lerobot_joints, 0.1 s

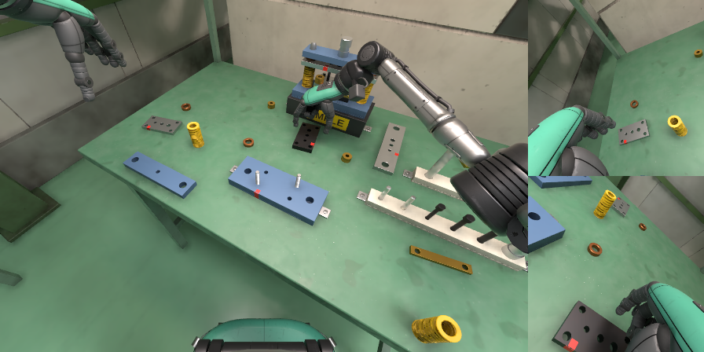R joints 70 24 -48 55 81 -74 -51, 641 -134 48, -1 -1 -100, 37 93 -1, 49, tips 15 3 124, 15 91 126, 6 44 75, -10 40 66, -22 39 60. L joints 100 71 -71 112 -105 81 -139, 519 283 261, -1 0 -100, -100 0 1, 96, tips 15 12 123, 21 -106 124, 4 -106 125, -13 -107 122, -28 -104 102. Torso joints 234. Base. Head 0 44. Camera 139 1 458, 62 0 -79, 0 -100 0
{"right_j1.pos": 70.1, "right_j2.pos": 24.2, "right_j3.pos": -48.3, "right_j4.pos": 55.3, "right_j5.pos": 80.7, "right_j6.pos": -73.8, "right_j7.pos": -51.4, "right_grip.pos": 51, "right_thumb_x.pos": 15.3, "right_thumb_y.pos": 3.3, "right_thumb_z.pos": 124.4, "right_index_x.pos": 15.1, "right_index_y.pos": 90.6, "right_index_z.pos": 125.8, "right_middle_x.pos": 6.0, "right_middle_y.pos": 43.6, "right_middle_z.pos": 74.6, "right_ring_x.pos": -9.9, "right_ring_y.pos": 40.2, "right_ring_z.pos": 66.2, "right_little_x.pos": -21.6, "right_little_y.pos": 39.1, "right_little_z.pos": 59.8, "left_j1.pos": 99.6, "left_j2.pos": 70.9, "left_j3.pos": -70.8, "left_j4.pos": 112.4, "left_j5.pos": -105.3, "left_j6.pos": 81.5, "left_j7.pos": -139.1, "left_grip.pos": 100, "left_thumb_x.pos": 15.1, "left_thumb_y.pos": 12.0, "left_thumb_z.pos": 123.1, "left_index_x.pos": 21.1, "left_index_y.pos": -105.7, "left_index_z.pos": 124.2, "left_middle_x.pos": 4.0, "left_middle_y.pos": -106.2, "left_middle_z.pos": 125.3, "left_ring_x.pos": -12.6, "left_ring_y.pos": -106.9, "left_ring_z.pos": 121.5, "left_little_x.pos": -28.1, "left_little_y.pos": -104.4, "left_little_z.pos": 102.2, "t1.pos": 234.4, "forward.pos": 0.0, "left.pos": 0.0, "turn_left.pos": 0.0, "pan.pos": 0.1, "tilt.pos": 44.2}

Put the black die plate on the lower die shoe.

{"right_j1.pos": 69.4, "right_j2.pos": 23.5, "right_j3.pos": -48.6, "right_j4.pos": 54.8, "right_j5.pos": 80.2, "right_j6.pos": -72.7, "right_j7.pos": -51.7, "right_grip.pos": 50, "right_thumb_x.pos": 15.3, "right_thumb_y.pos": 3.3, "right_thumb_z.pos": 124.4, "right_index_x.pos": 15.2, "right_index_y.pos": 90.8, "right_index_z.pos": 125.8, "right_middle_x.pos": 6.0, "right_middle_y.pos": 43.6, "right_middle_z.pos": 74.7, "right_ring_x.pos": -10.1, "right_ring_y.pos": 40.0, "right_ring_z.pos": 66.6, "right_little_x.pos": -21.4, "right_little_y.pos": 39.1, "right_little_z.pos": 59.8, "left_j1.pos": 99.6, "left_j2.pos": 70.9, "left_j3.pos": -70.8, "left_j4.pos": 112.4, "left_j5.pos": -105.3, "left_j6.pos": 81.4, "left_j7.pos": -139.2, "left_grip.pos": 100, "left_thumb_x.pos": 15.0, "left_thumb_y.pos": 12.0, "left_thumb_z.pos": 123.1, "left_index_x.pos": 21.1, "left_index_y.pos": -105.7, "left_index_z.pos": 124.2, "left_middle_x.pos": 3.9, "left_middle_y.pos": -106.2, "left_middle_z.pos": 125.3, "left_ring_x.pos": -12.6, "left_ring_y.pos": -106.9, "left_ring_z.pos": 121.5, "left_little_x.pos": -28.2, "left_little_y.pos": -104.4, "left_little_z.pos": 102.2, "t1.pos": 234.4, "forward.pos": 0.0, "left.pos": 0.1, "turn_left.pos": 0.0, "pan.pos": 0.1, "tilt.pos": 44.2}
